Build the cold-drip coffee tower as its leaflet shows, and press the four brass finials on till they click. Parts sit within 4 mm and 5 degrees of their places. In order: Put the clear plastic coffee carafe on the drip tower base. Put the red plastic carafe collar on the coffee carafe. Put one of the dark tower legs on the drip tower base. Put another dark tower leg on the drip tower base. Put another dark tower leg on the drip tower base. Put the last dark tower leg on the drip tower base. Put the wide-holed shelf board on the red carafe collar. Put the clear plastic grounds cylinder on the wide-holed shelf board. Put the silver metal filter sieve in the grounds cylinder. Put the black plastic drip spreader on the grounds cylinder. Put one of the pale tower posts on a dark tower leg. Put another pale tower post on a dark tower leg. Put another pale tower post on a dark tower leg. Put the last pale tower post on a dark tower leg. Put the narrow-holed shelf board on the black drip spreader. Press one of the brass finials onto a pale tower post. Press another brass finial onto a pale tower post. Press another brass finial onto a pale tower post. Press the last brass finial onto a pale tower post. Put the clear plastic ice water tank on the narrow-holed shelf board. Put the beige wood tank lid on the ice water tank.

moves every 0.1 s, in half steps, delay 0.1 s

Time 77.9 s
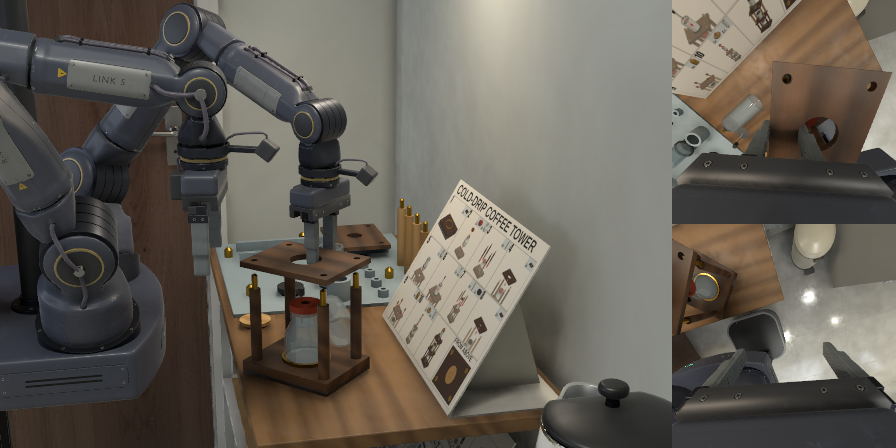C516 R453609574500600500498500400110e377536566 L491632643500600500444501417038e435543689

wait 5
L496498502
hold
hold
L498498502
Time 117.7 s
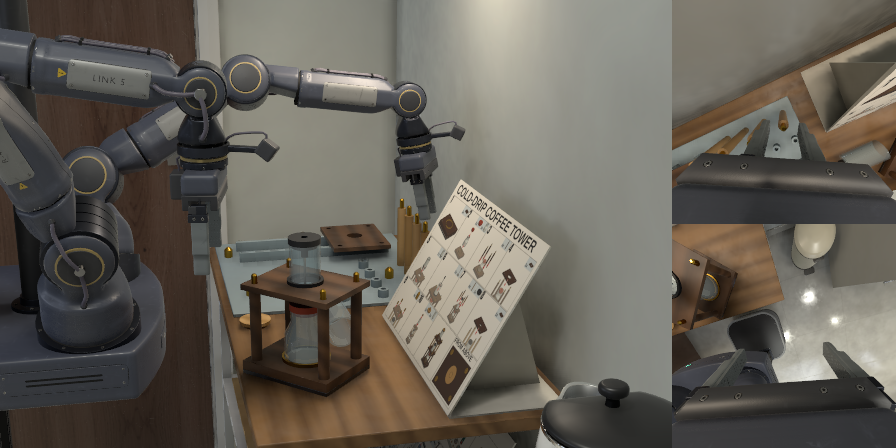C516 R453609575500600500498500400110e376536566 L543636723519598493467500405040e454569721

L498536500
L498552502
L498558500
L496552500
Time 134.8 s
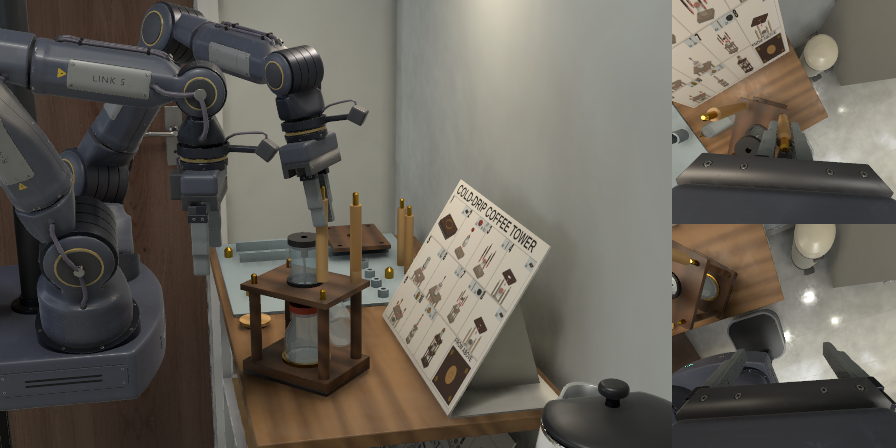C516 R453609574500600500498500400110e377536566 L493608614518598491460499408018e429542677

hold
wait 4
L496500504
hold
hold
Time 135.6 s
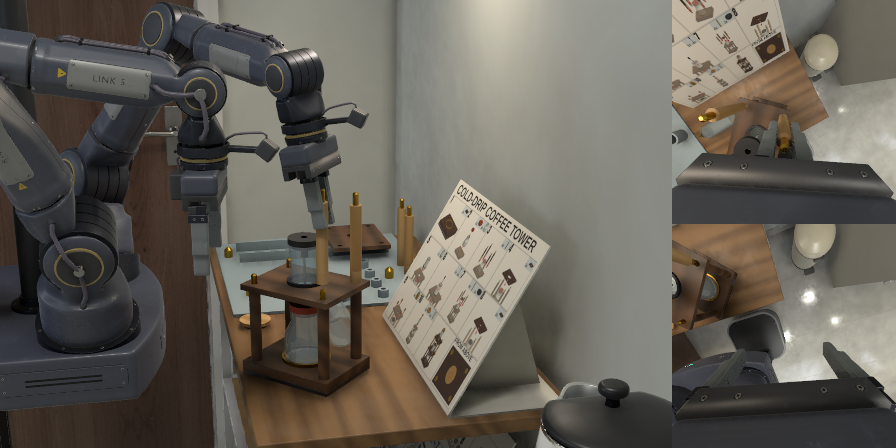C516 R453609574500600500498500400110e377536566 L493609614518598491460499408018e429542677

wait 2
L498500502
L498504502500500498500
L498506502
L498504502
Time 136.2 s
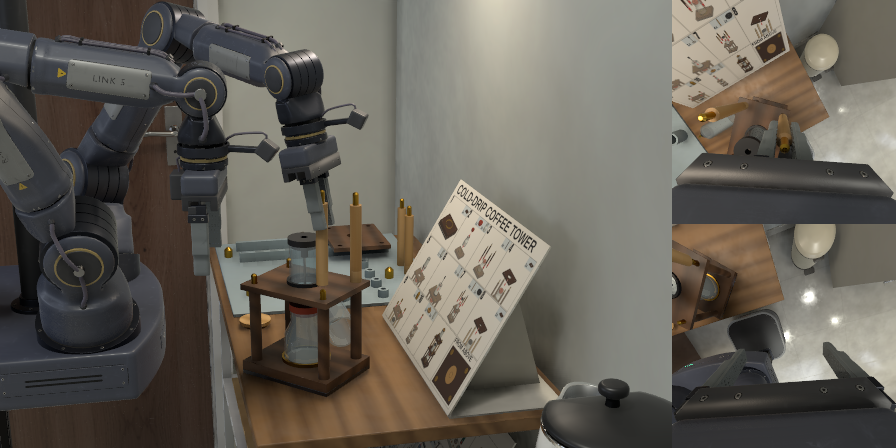C516 R453609574500600500498500400110e377536566 L493609615519598491460500408018e429541677

L498506502
L498508502
L498508502
L498508502
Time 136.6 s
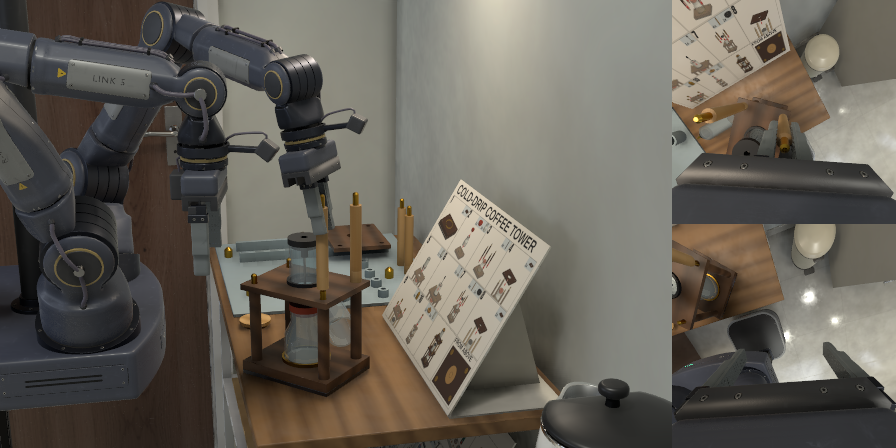C516 R453609574500600500498500400110e377536566 L493611615519598491460500408018e429542677

L498508502
L498508502
L498508502
L498508502
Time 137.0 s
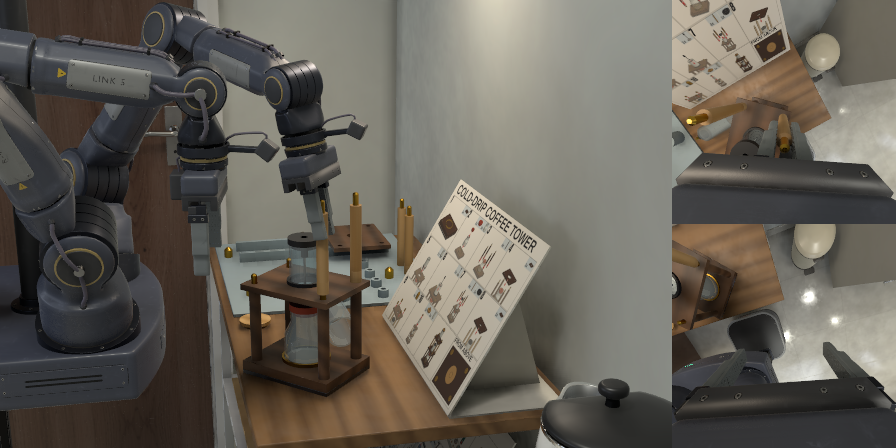C516 R453609574500600500498500400110e377536566 L493613615519598491460500408018e430542677

L498508502
L498508502
hold
hold
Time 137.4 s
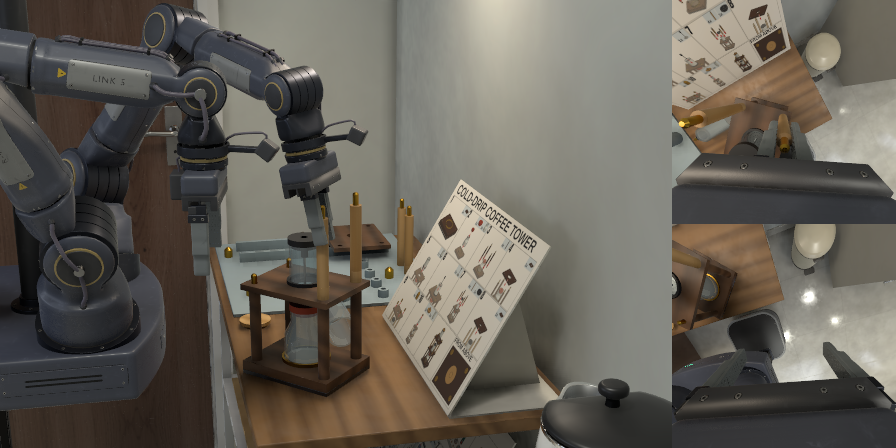C516 R453609574500600500498500400110e377536566 L493615615519598491460500408018e430542677

L498500502500500500514
L498500502500500500513
hold
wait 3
L496496502
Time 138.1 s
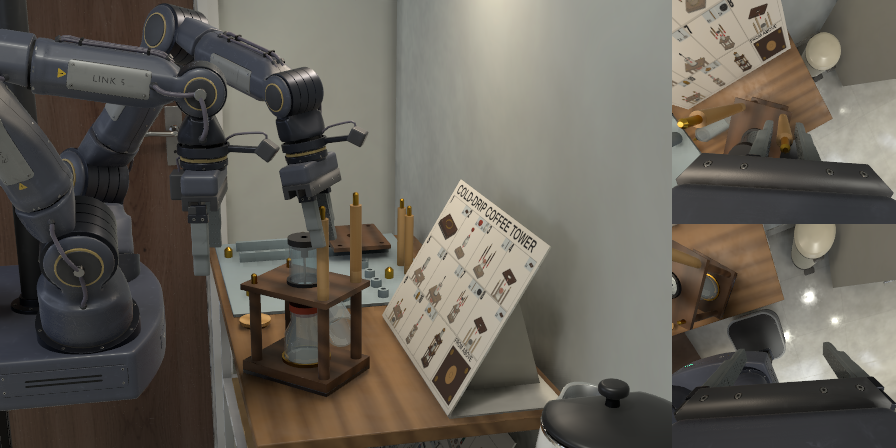C516 R453609574500600500498500400110e377536566 L493616615519598491460500408031e430542677

L492478504
L490458504
L486438506
L484430508
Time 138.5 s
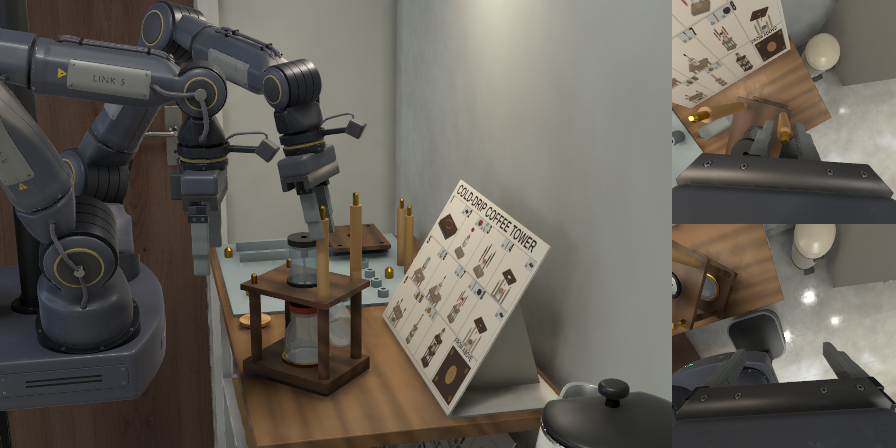C516 R453609574500600500498500400110e377536566 L492611615519598491460500408031e429541678

L486432508
L488442514500500500504
L498450536
L509462562500502498503
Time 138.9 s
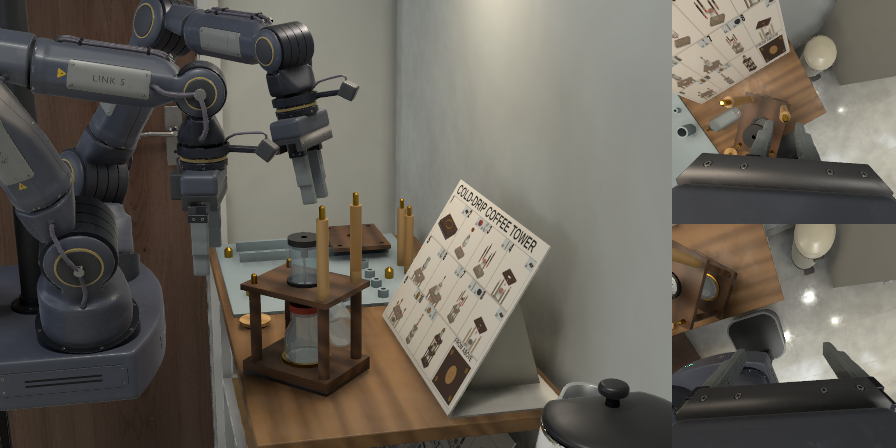C516 R453609574500600500498500400110e377536566 L490598617519598491460500408031e425538680

L523478586
L529488602500502498500
L533498608498502498500
L533504606498502496500
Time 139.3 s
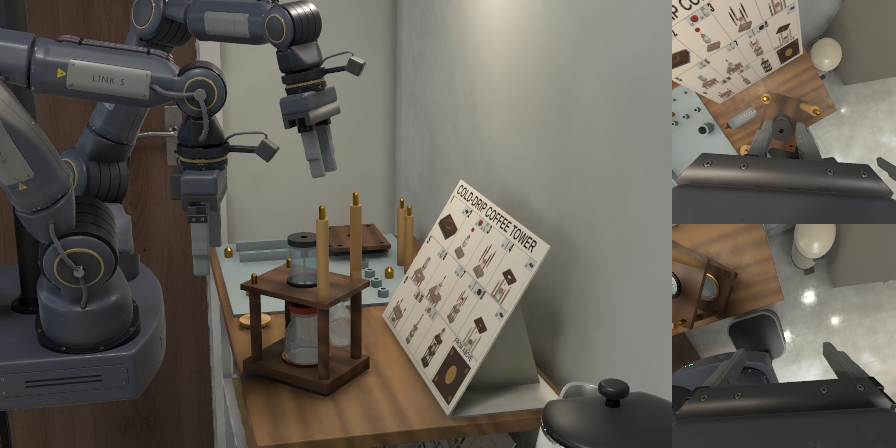C516 R453609574500600500498500400110e377536566 L494592634520597491459500409034e423535691

L533510604
L535512604500500496504
L537514606498502496500
L535514604498502496505
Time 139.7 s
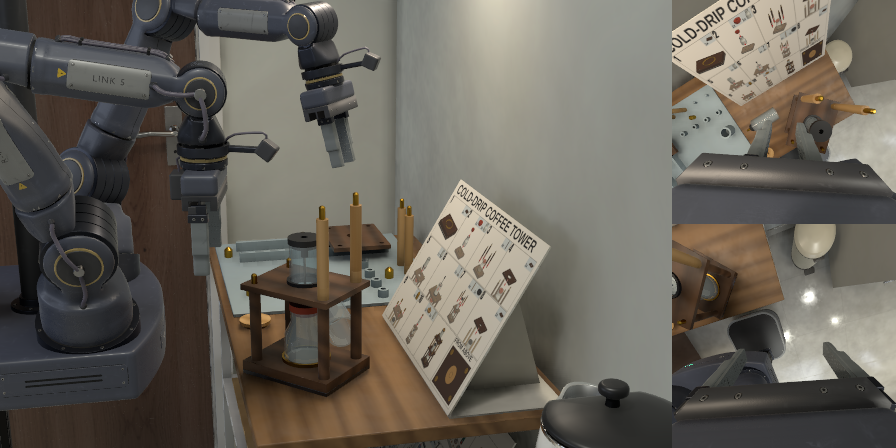C516 R453609574500600500498500400110e377536566 L502594656523597489458500409034e421534703

L535518602498502496500
L535520602498502496500
L535522602498502496500
L537522602500502496500
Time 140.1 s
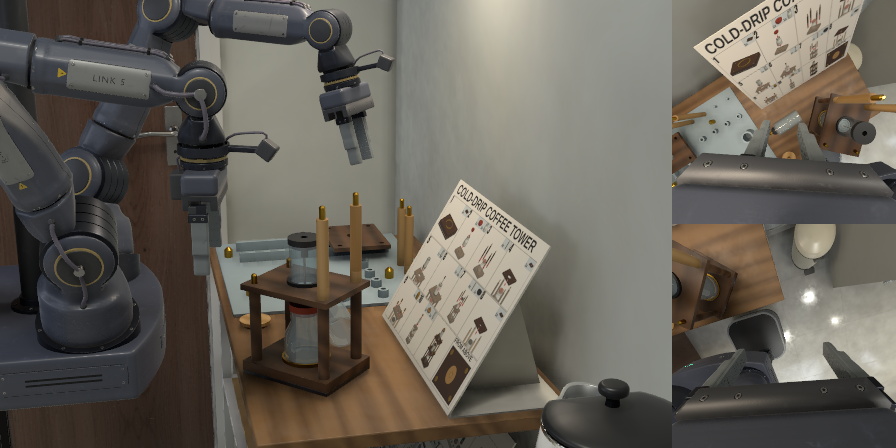C516 R453609574500600500498500400110e377536566 L510598679525596487456499410039e422536712

L537524602500502496500
L535526600498502496500
L535528600498502494500
L535528598498502494500
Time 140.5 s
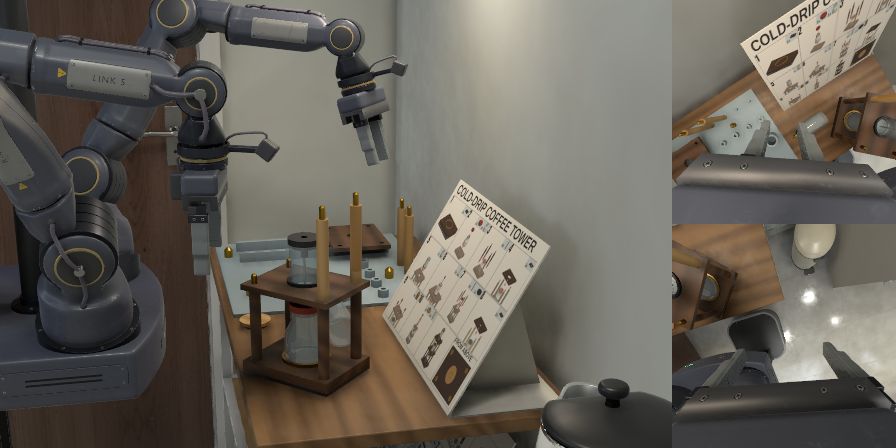C516 R453609575500600500498500400110e377536566 L519604701527595486454500411039e425540720

L535530598498502496500
L535532596498502496500
L537538598
L535538594500502496500
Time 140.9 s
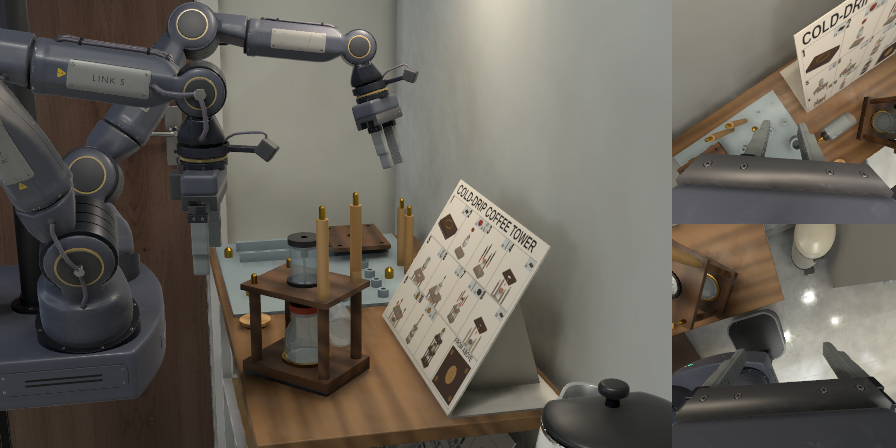C516 R453608575500600500498500400110e376536566 L527611722530594484453499412039e431547728

L533542594500502496500
L533548592500500496500
L531556580498500496500
L523556562
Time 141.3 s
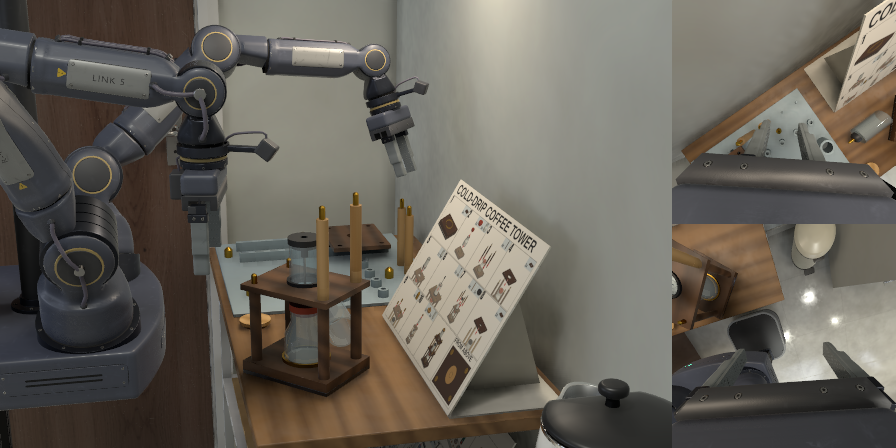C516 R453608575500600500498500400110e376536566 L535620743531593483452500412039e440559735

L512550538
L504540516
L500528504
L500516498
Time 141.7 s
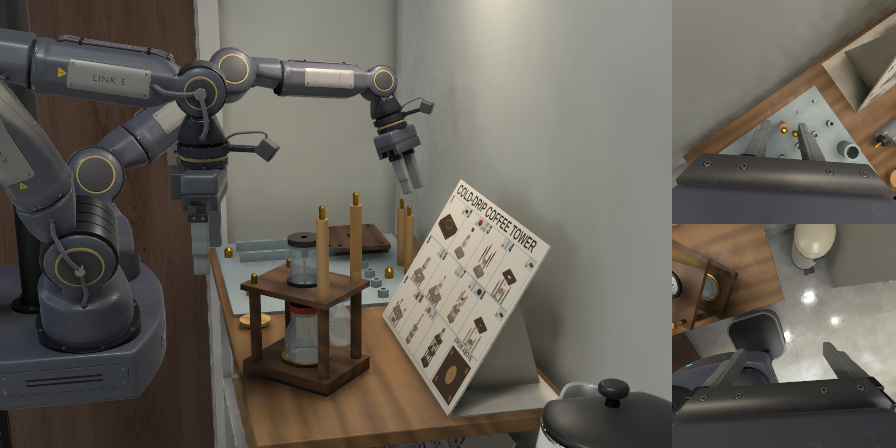C516 R453608575500600500498500400110e376536566 L538632752532593482452500413039e445568740

L498506498
hold
hold
hold
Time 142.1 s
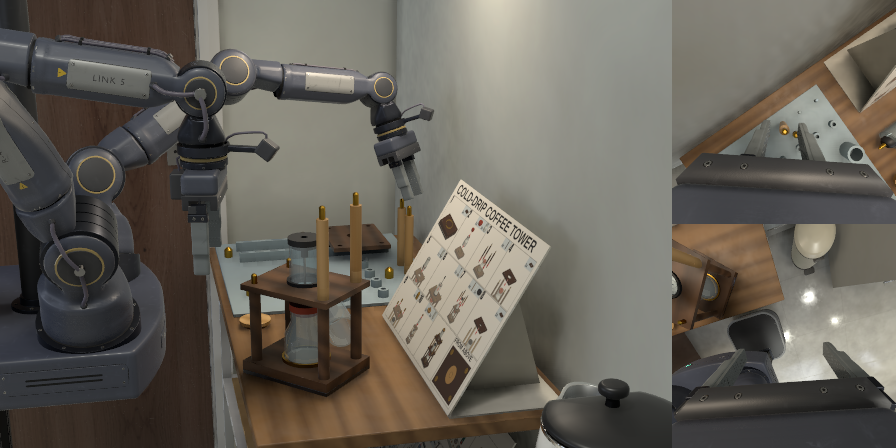C516 R453608575500600500498500400110e376536566 L538634752532593482452500412039e445569740

hold
hold
L500498498
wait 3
L496518498
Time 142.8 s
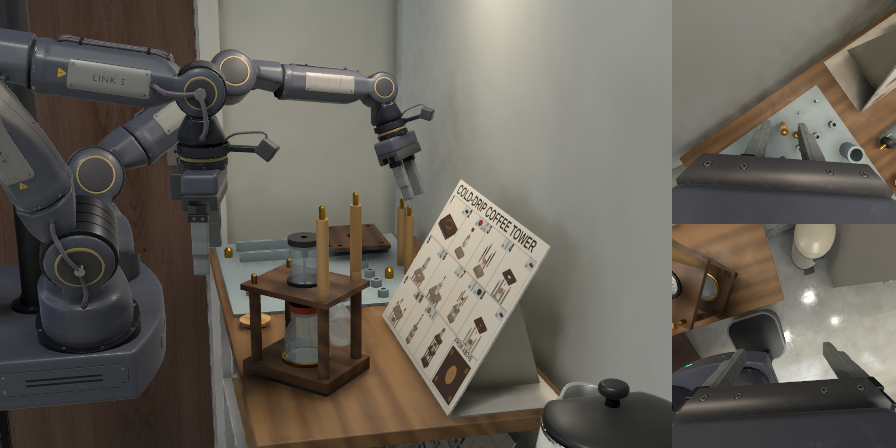C516 R453608575500600500498500400110e376536566 L538634752532593482452500412039e445569740

L494540498
L494556498
L496562500500500498500
L496556500
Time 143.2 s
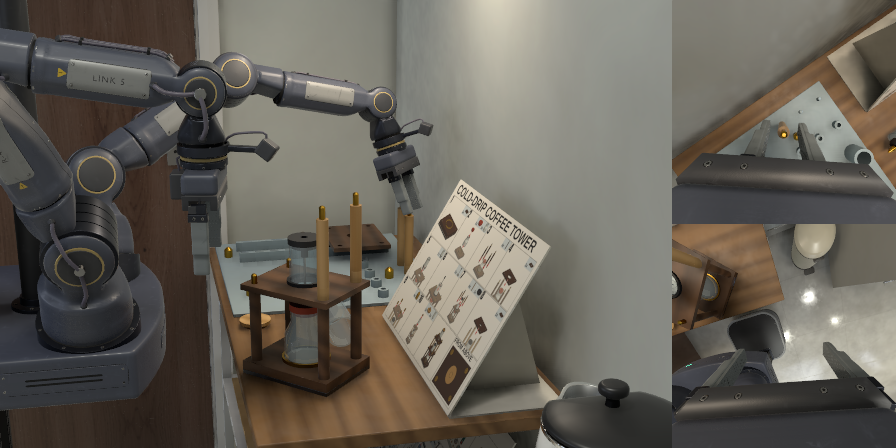C516 R453608575500600500498500400110e376536566 L538644752532593482452500412039e445571741

L496546498
L498532498
L498518500
hold
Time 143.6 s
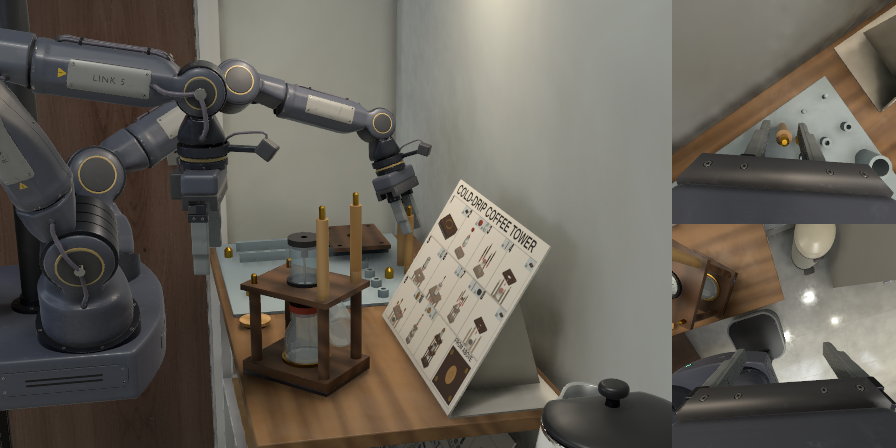C516 R453608575500600500498500400110e376536566 L538653751533593482452500413039e446574742

L498500500
hold
L498498500500500500470
hold
hold
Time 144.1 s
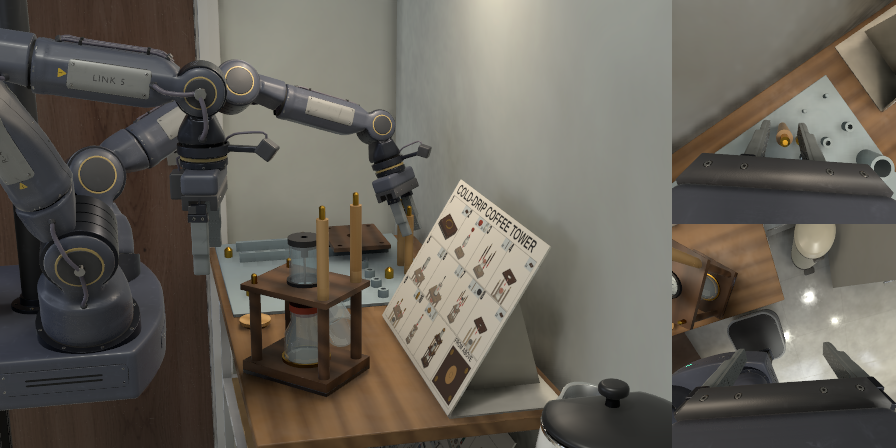C516 R453608575500600500498500400110e376536566 L538653752533593482452500413039e446574742

hold
hold
hold
L498490498
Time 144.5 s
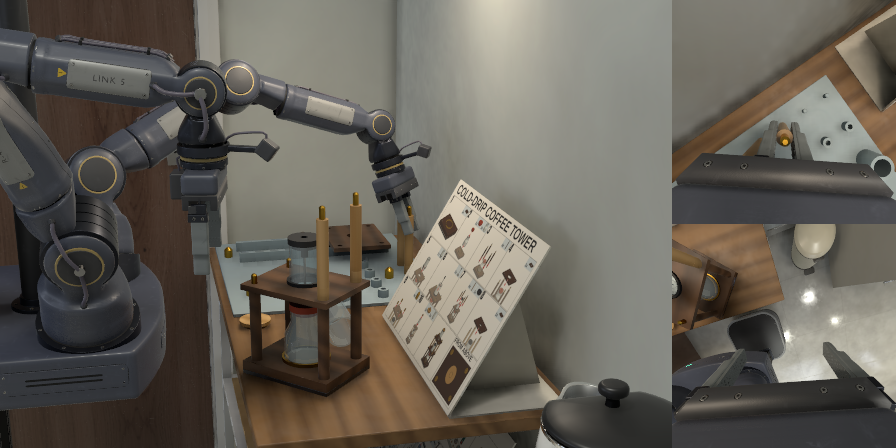C516 R453608575500600500498500400110e376536566 L538653752533593482452500412018e446574742

L498474498
L498456498
L496444496
L486436480500502500500
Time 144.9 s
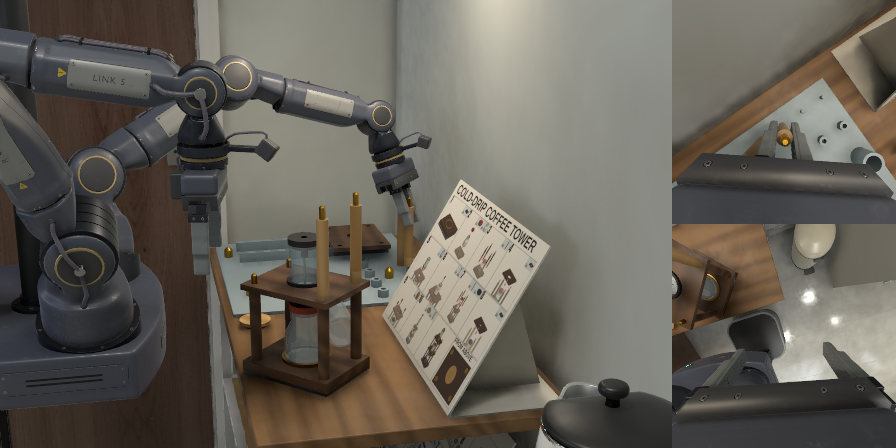C516 R453608575500600500498500400110e376536566 L538647751533593482452500412018e445572742

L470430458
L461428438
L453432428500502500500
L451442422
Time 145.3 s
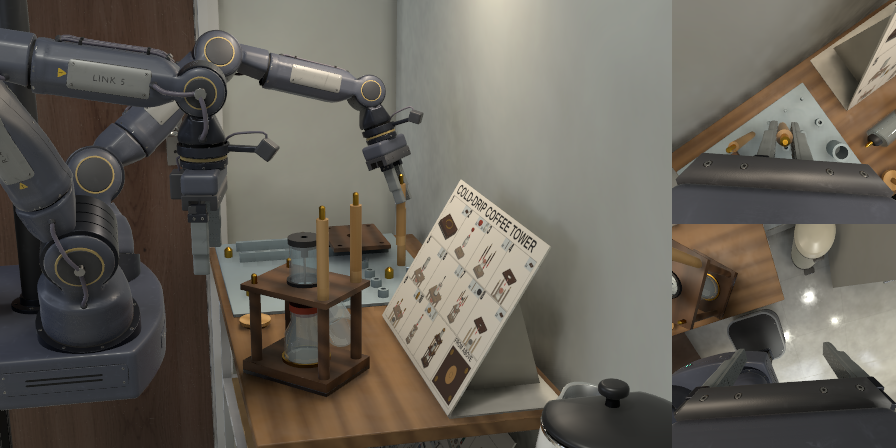C516 R453608575500600500498500400110e376536566 L531632741533593482451501413018e439560738

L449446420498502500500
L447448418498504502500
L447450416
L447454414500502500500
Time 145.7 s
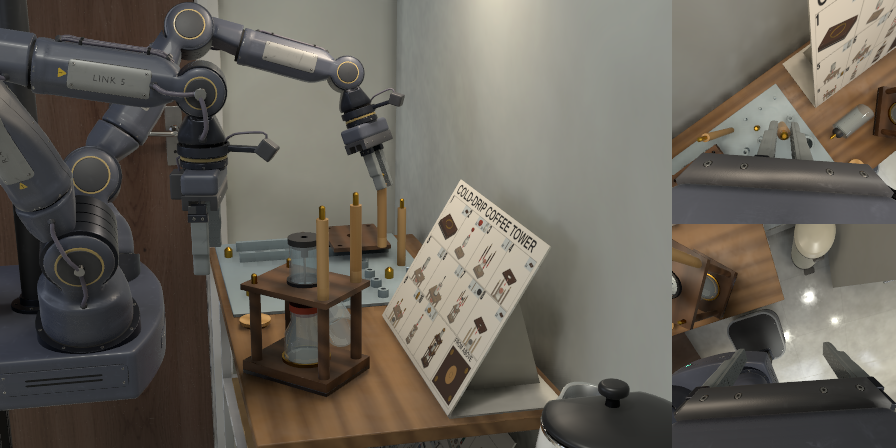C516 R453608575500600500498500400110e376536566 L520621723533593481449500414012e427546733

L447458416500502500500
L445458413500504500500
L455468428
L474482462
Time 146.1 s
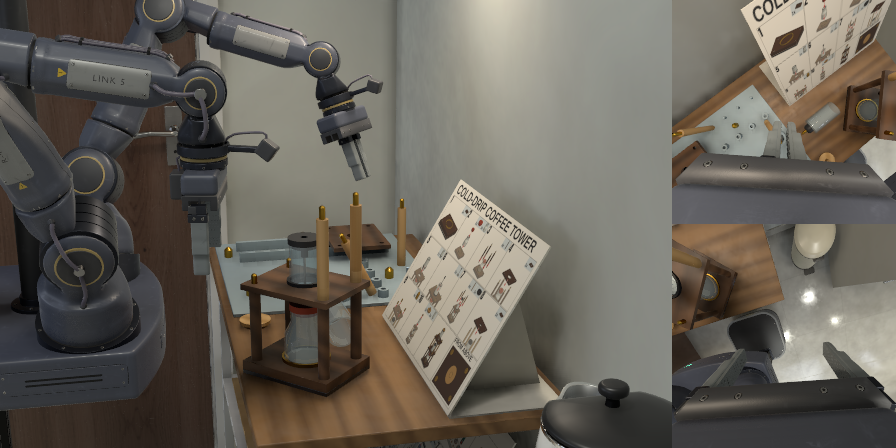C516 R453608575500600500498500400110e377536566 L509612705533592481448501415008e416537727

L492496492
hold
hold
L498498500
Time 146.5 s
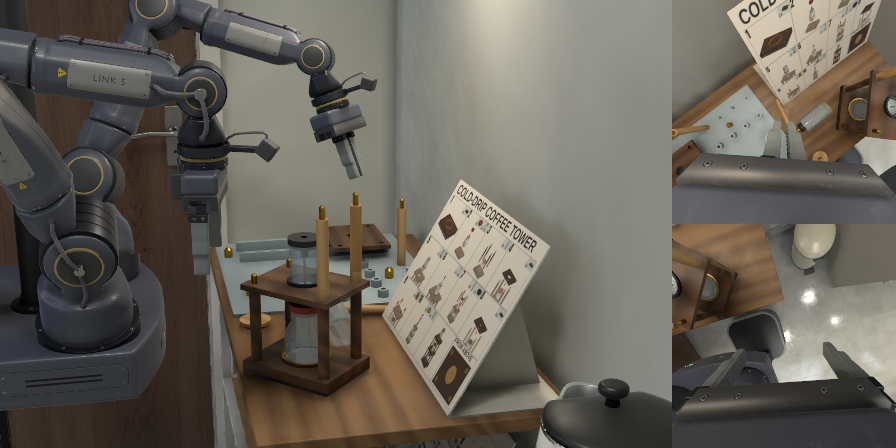C516 R453609575500600500498500400110e377536566 L507611702532593481448500415008e414536726

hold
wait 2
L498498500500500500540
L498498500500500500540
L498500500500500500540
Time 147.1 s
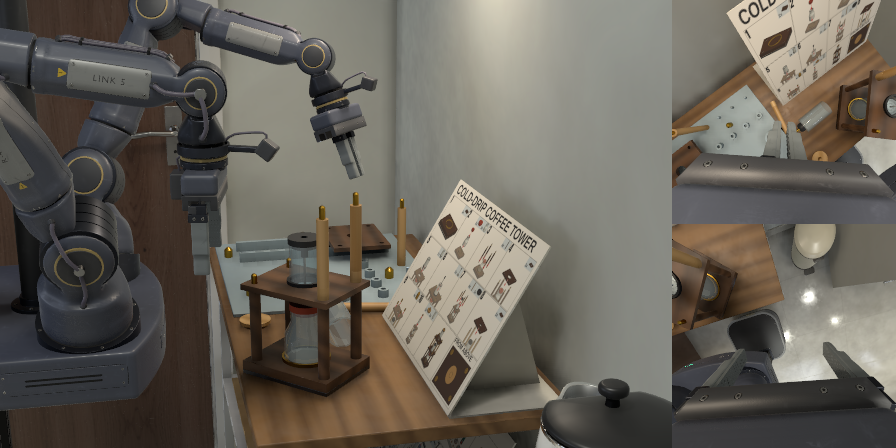C516 R453609575500600500498500400110e377536566 L507611702532593480447500415008e414536726

L498500500500500500540
L496498500500500500533
hold
L498498500
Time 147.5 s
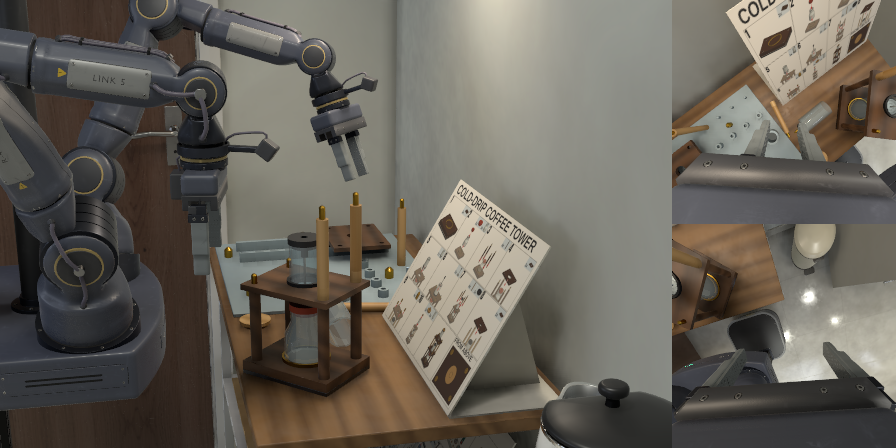C516 R453609575500600500498500400110e377536566 L507611702532593480447500415046e414536726

hold
hold
hold
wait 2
L502520500500496500495
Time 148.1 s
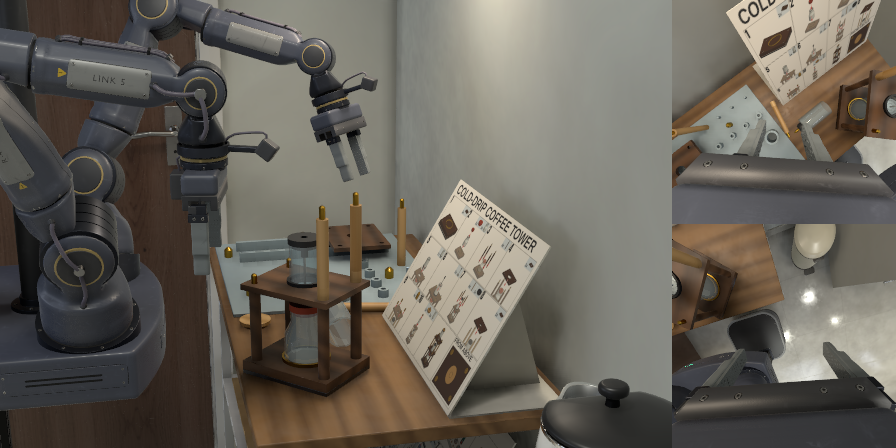C516 R453609575500600500498500400110e377536566 L507611702532593480447500415051e414536726

L508544500502492502485
L516572500502484506500
L524590500502476508477
L528594500502472510500
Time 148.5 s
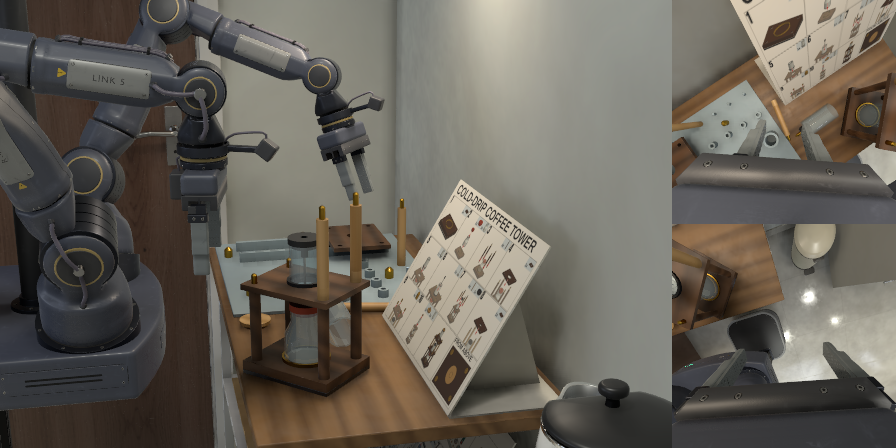C516 R453608575500600500498500400110e377536566 L510623702531594484455499410044e419538724

L528580502504472510500
L522566500504476508500
L514558500502480506500
L504570502502478508500
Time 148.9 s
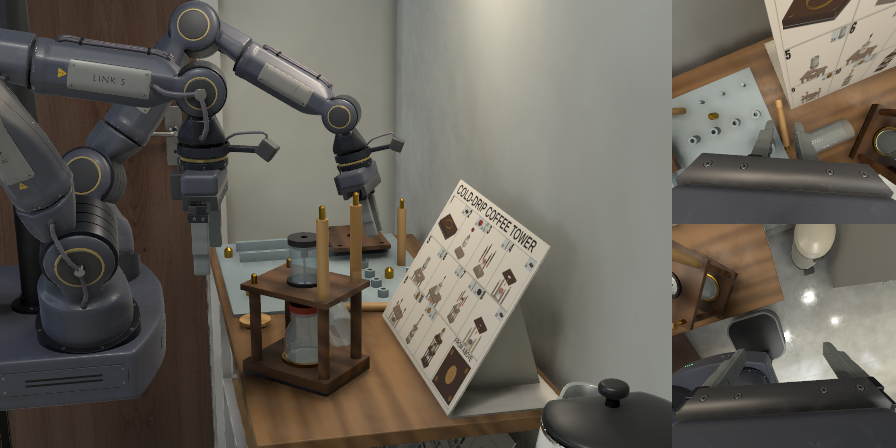C516 R453609575500600500498500400110e376536566 L516640702526596492473499404028e433544719

L498590504504472510500
L496598502504472510500
L496592502502476508500
L498574504502484506500
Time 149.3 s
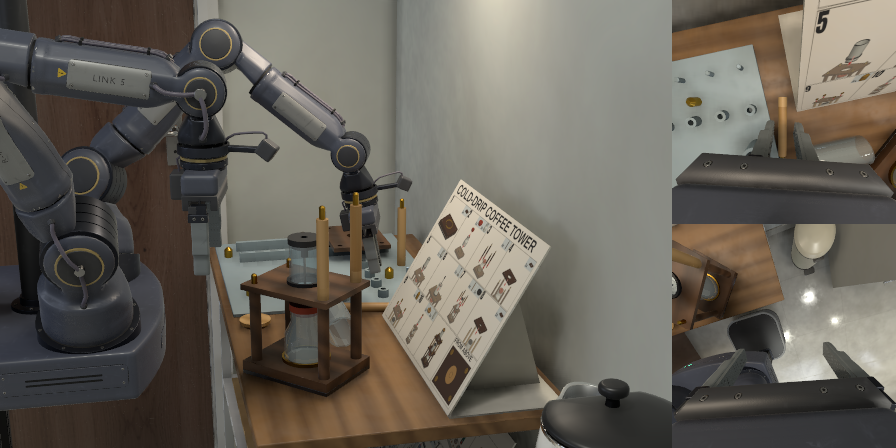C516 R453609574500600500498500400110e376536566 L516659702520598498493500400028e443551713

L498550502
L496530500500498500500
L496518502
hold
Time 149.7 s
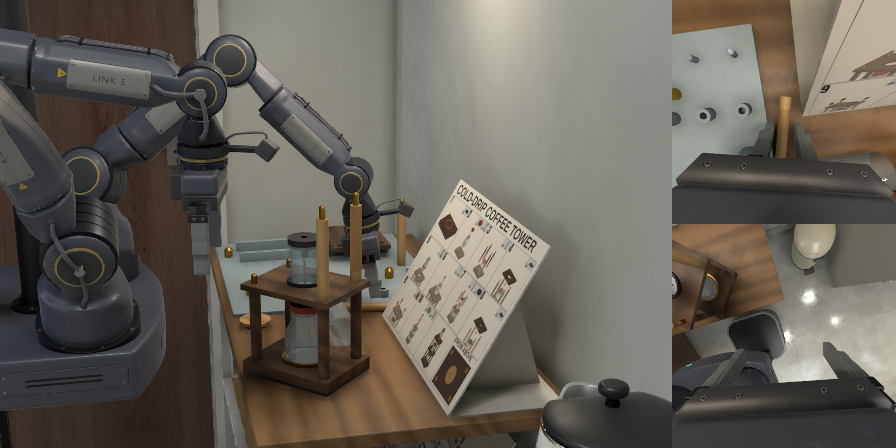C516 R453609575500600500498500400110e376536566 L516670703518598500498500400028e449558710

hold
hold
L500512500
L500524500500498502500
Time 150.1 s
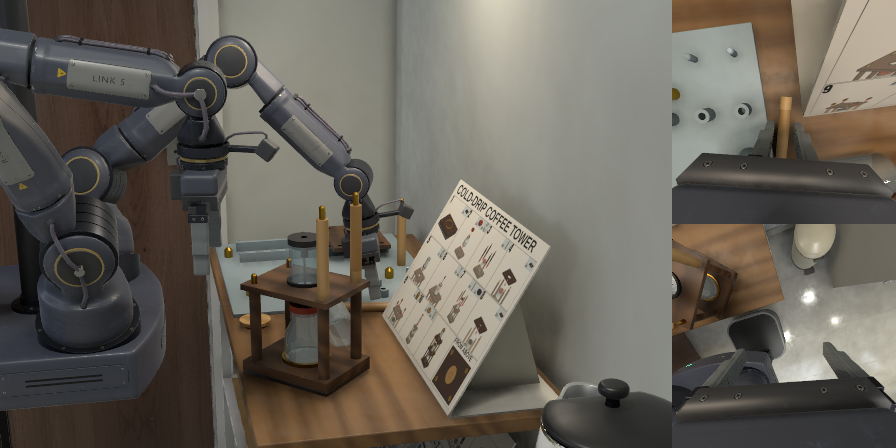C516 R453609575500600500498500400110e376536566 L516670703518598500498500400028e450558711

L500528500
L500522500
L500516500
L500510500
